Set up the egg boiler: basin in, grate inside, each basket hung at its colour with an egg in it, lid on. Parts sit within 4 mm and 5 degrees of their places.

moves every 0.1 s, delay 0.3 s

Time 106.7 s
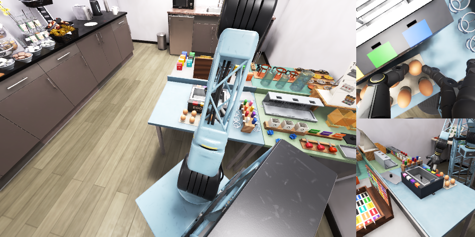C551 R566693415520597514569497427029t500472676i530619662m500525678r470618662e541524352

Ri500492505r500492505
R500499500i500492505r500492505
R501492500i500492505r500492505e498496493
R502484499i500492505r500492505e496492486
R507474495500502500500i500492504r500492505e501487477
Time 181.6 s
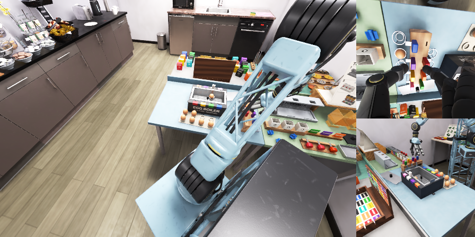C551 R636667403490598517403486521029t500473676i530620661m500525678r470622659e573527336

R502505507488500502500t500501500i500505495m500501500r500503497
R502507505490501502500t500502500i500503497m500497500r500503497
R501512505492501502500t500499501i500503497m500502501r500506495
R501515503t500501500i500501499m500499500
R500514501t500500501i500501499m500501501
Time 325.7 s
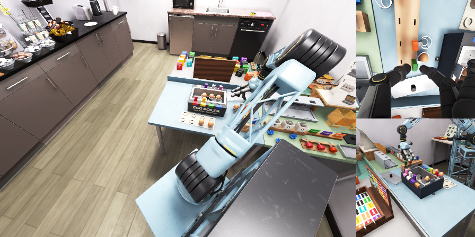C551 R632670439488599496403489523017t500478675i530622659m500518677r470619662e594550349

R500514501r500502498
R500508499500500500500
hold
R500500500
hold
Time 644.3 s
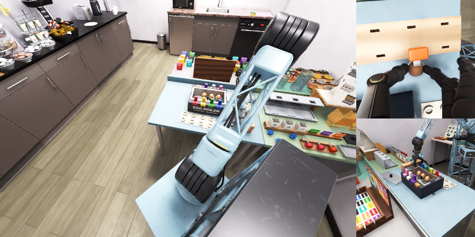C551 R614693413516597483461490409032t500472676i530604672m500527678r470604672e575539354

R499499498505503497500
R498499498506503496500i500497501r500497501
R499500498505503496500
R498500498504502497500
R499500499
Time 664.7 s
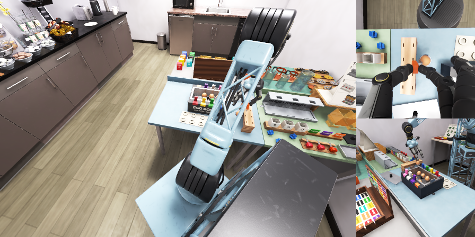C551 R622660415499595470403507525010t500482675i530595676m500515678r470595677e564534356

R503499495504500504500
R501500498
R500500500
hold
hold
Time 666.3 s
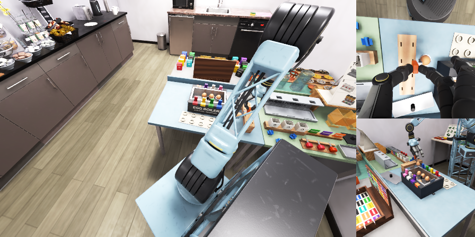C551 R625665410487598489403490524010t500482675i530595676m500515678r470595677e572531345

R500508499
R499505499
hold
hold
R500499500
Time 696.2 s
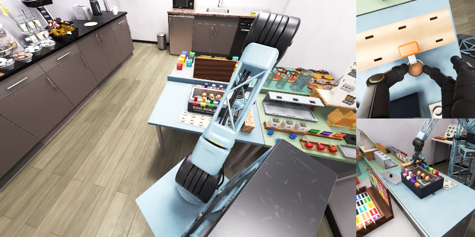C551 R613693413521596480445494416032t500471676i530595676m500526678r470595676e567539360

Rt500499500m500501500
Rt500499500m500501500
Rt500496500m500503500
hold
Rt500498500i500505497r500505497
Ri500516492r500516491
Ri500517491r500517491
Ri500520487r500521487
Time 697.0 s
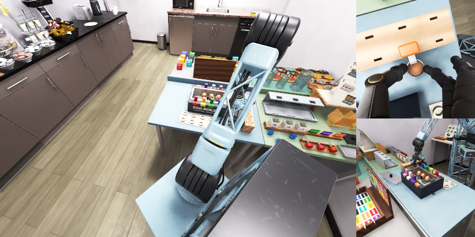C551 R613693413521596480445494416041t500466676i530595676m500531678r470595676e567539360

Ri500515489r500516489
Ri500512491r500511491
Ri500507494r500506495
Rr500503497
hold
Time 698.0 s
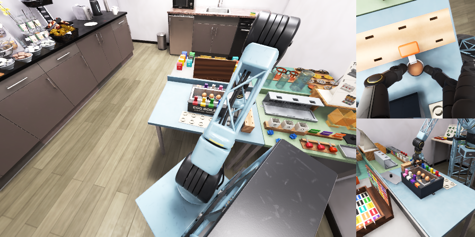C551 R613692413521596480445494416041t500466676i530619662m500531678r470624657e567537358

R502447499505519508500i500507494
R504444496507525510500
R508452494509529510500
R512467491511531509500i500503497
R514481488513532509500
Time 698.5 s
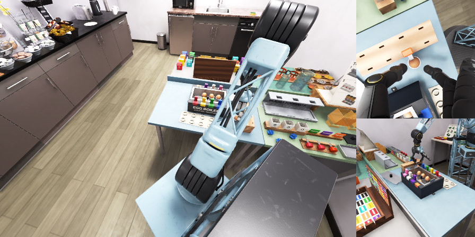C551 R614670413508598482428494431041t500466676i530620662m500531678r470624657e567528344

R515493486514532507500
R516500485514531505500
R513506486514530504500
R511513488514528502500
R508519491511522500500
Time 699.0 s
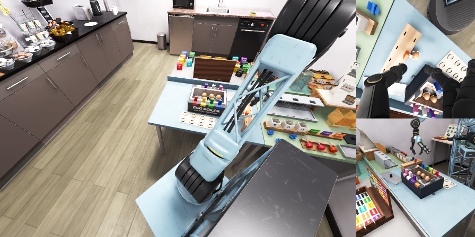C551 R620658407490599509402491485041t500466676i530624657m500531678r470624657e569521329

R504520495507515500500
R501516498504509500500
hold
hold
hold
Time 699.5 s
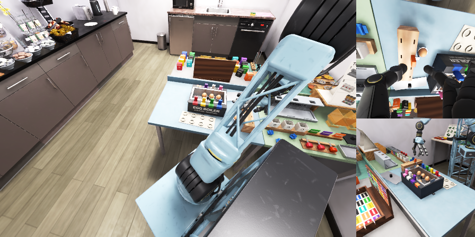C551 R624666404494596528402489518041t500466676i530625657m500531678r470624657e571520323

hold
hold
R500502503496500501500t500503500m500496500
R501503506491500502500t500507500m500495500
R502505508488500502500t500510500m500495500
R502504507488500502500t500505500m500495500
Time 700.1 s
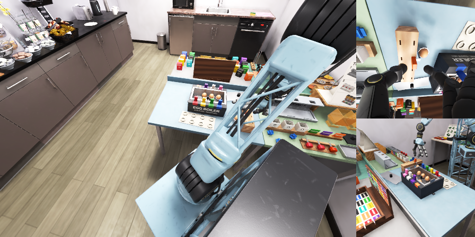C551 R624667404495596527403489520040t500467676i530625657m500531678r470624657e571521325

R502504507488500503500t500505500m500495500
R502504508487500503500t500501500m500499500
R501505508487500503500t500504499i500498502m500495498r500498502
R501505508488500502500t500501500i500501500m500499500r500501500
R502508506490500502500t500501500i500500501m500498500
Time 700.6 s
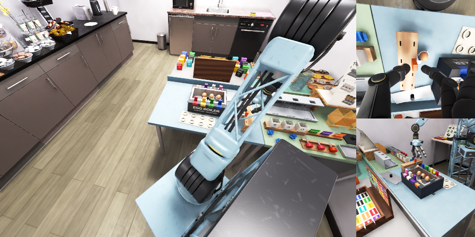C551 R625669407490599505403489522025t500475676i530625657m500523678r470624657e572527338

R501512505492500501500t500503499i500498502m500495499r500497503
R500515502496500501500t500507498i500494506m500489497r500493506
R500514501t500500501i500501499m500500501r500501499
R500508499500500500500t500498501
Rm500506502
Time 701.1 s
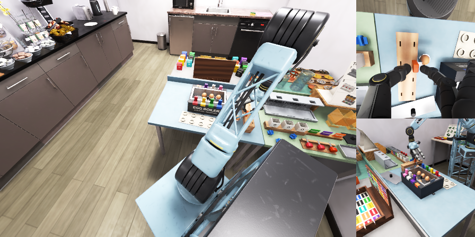C551 R626675410486598489403489524013t500479675i530621660m500516676r470620661e575535349

Rm500503500
Rm500501500
hold
R500500500
Rt500502500m500498500
Rt500505500m500495500
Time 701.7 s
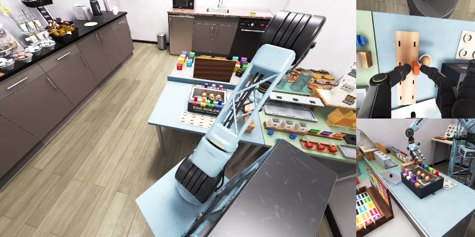C551 R626677410486598489403489524021t500477676i530624657m500521678r470625657e575536350

Rm500495500
Rt500505500m500495500
Rt500505500m500494500
Rt500501500m500497499
Rt500502499i500495504m500495498r500496503
Ri500493506m500495497r500494505
Rt500504499i500493506m500493498r500493506
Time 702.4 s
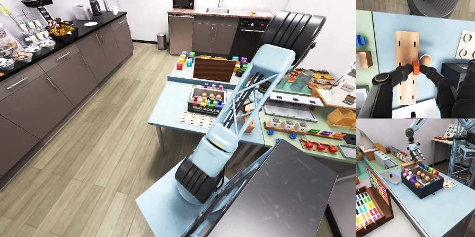C551 R626677410486598489403489524012t500482676i530624657m500517679r470625657e575536350

Ri500492506r500492506
hold
Rt500505498m500492497
Rt500510496i500496503m500485494r500495503
Rt500515494i500492505m500478490r500492505
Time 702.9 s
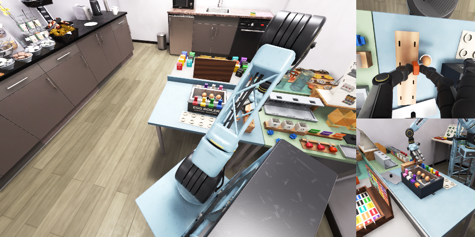C551 R626677410486598489403489524012t500482676i530614665m500516679r470614665e575536350

Rt500515494i500492505m500477490r500492505
Ri500492505r500492505
Ri500492505r500492505
Ri500492504r500492504
Rr500493504
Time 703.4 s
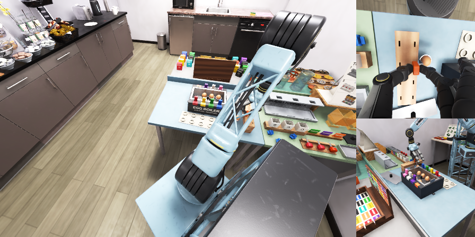C551 R626677410486598489403489524010t500483676i530605671m500516678r470605671e575536350

hold
Ri500497501r500496502
hold
R500499500
R500498500
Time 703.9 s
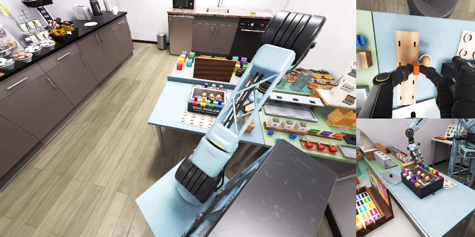C551 R626677410486598489403489524010t500483676i530597675m500516678r470596676e575536350

R500497500
R500497500
R500496500
R500495500
R500495500
R499495500
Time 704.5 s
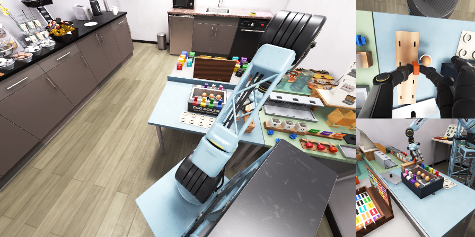C551 R626676410486598489403489524010t500483676i530596676m500516678r470594677e575536350

R499494500
R499494499
R500495499
R500495500
R500494500
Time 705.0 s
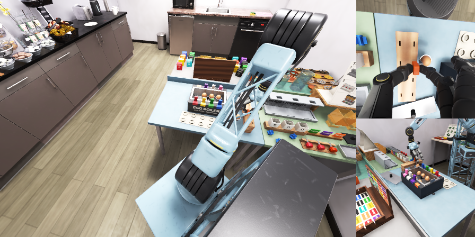C551 R626673410486598489403489524010t500483676i530596676m500516678r470594677e574535349

R500494500
R500495500
R500496500
R500496500
R500496500
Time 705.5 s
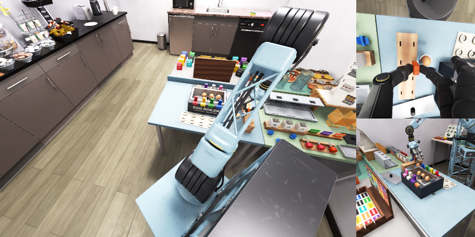C551 R626670410486598489403489524010t500483676i530596676m500516678r470594677e573534348

R500497500
hold
hold
hold
R500493500
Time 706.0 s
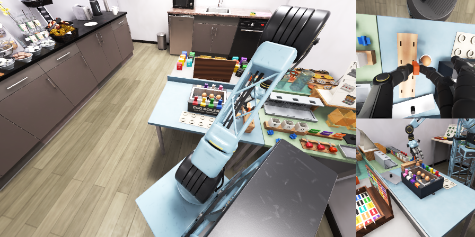C551 R626669410486598489403489524010t500483676i530596676m500516678r470594677e573533348

R499485500
R495478504500498500500
R491474508500496500500
R486469514500494500500
R481464518500493500500
R476459522500490501500
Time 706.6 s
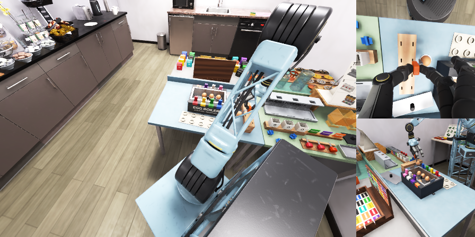C551 R624661412487598488403489521010t500483676i530596676m500516678r470594677e570530345

R473456526500488501500
R467460531500484500500
R461466537500480500500
R456478542499476500500
R454489544499473501500
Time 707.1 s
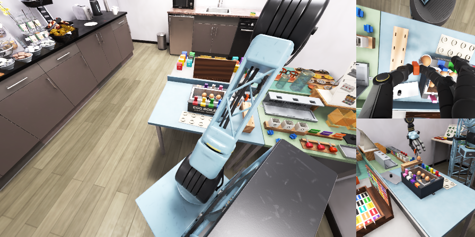C551 R610639425489598487401489500010t500483676i530596676m500516678r470594677e561525345

R452496545500472501500
R452498545501471500500
R452499545501471500500
R452501545500471501500
R452501545500471501500
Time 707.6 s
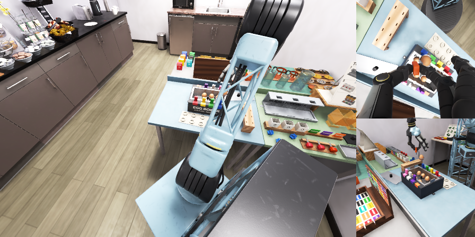C551 R586633448497598482413489452010t500483676i530595676m500516678r470594677e554530355

R452501544500472500500
R453504543501473500500
R455511541501474500500e492526529
R461522536500478500500e501530528
R468533531500484500500e504533527
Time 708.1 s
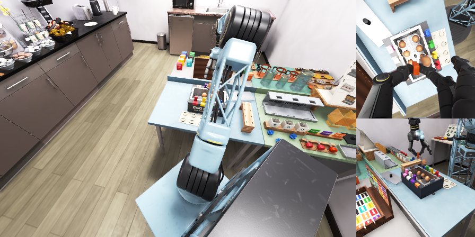C551 R563633470505598482446488417010t500483676i530596676m500516678r470594677e547541371

R477539522501490501500e502527521
R485539513501494501500e504521515
R493534506501497500500e510517509
R499531503e511513506
R501524501
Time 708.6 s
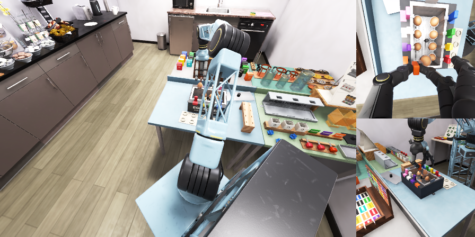C551 R545650486510598484476487404010t500483676i530595676m500516678r470594677e547556385

R501515500
R501508500
hold
hold
hold
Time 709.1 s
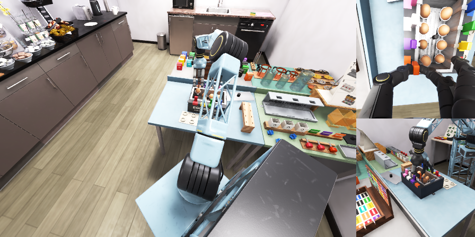C551 R544662487510598485477488404010t500483676i530595676m500516678r470594677e550561388

hold
R500502501
R500505503501500500500
R500506503
R500505501
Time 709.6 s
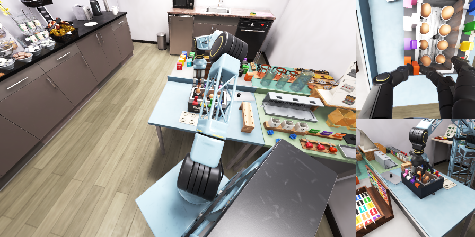C551 R544662488510598485477488404010t500483676i530595676m500516678r470594677e550562388

R500503500
hold
hold
hold
hold
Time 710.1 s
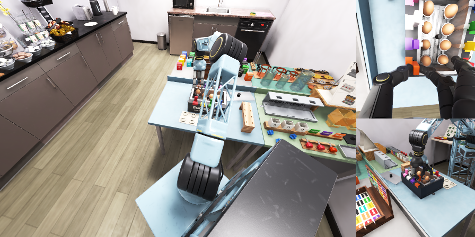C551 R545665489510599486477489403010t500483676i530595676m500516678r470594677e550563388

hold
R500500500
R500502500
R500504500
R499504499
R499503499
R500503500
R500504501
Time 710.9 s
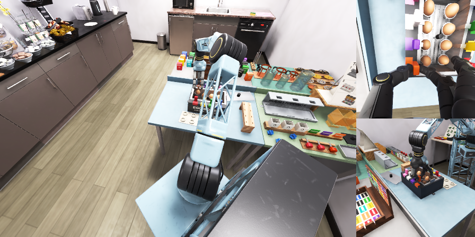C551 R544666489510598486477489403010t500483676i530595676m500516678r470594677e550563389

R500504500
R500503500
R500503500
R500504500
R500504500
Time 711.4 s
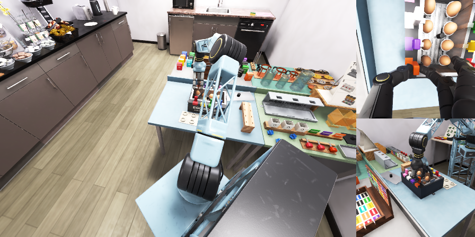C551 R545668489510598486477489403010t500483676i530595676m500516678r470594677e550564389

R500502500
R500501500
R499501499
R500501499
R500501500
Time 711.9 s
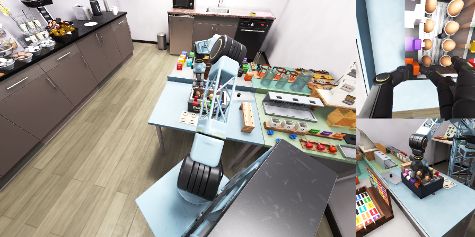C551 R545670489510598486477489403010t500483676i530595676m500516678r470594677e550565390

R500501500
hold
R500500500
R500501500
hold
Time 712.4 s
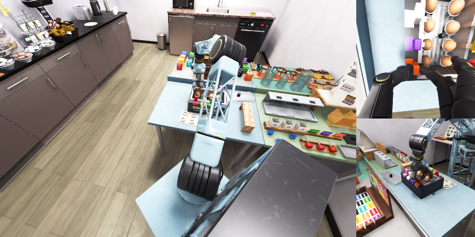C551 R544671489510598486477489403010t500483676i530595676m500516678r470594677e550565390

R500499500
hold
hold
hold
hold
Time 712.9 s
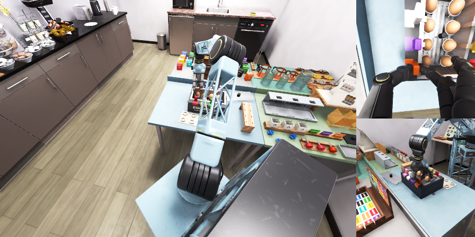C551 R545671489510598486477489403010t500483676i530595676m500516678r470594677e550565390

hold
Ri500499501m500478490
R500500499t500507498m500489496
Rt500499500i500500499m500499500
Ri500500499m500501500
Rt500499500
Rt500499500i500501500m500500499
Rt500498500m500501500
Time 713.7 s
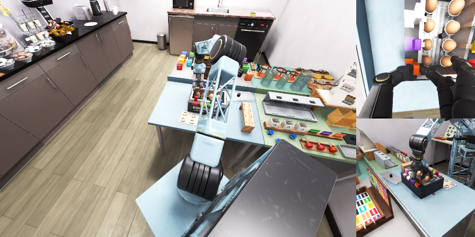C551 R545671489510599486477489403013t500481676i530594676m500517679r470594677e550565390

Rt500496500m500504500
Rm500504500
Ri500503498r500504498
Ri500515492m500500499r500516491
Ri500517491r500517491
Ri500521487r500516490
